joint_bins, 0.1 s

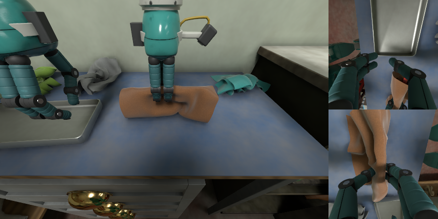R joints 84 29 -74 95 83 -88 -99, 404 5 894, -3 0 -100, -100 0 3, 7, tips 0 -24 145, 12 0 146, -12 -1 147. L joints 66 61 -60 121 85 -92 -108, 355 185 908, -8 -1 -100, 100 0 -8, 25, tips 0 22 146, 12 -20 146, -12 -20 146. Torso joints 487. Base. Head 0 43. Camera 191 0 1049, 73 0 -68, 0 -100 0

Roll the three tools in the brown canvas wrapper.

126 128 127 132 126 129 132 0 128 128 128 128 128 128 128 128 128 128 128 128 128 128 128 128 51 128 128 128 128 128 128 128 128 128 128 128 128 128 128 128
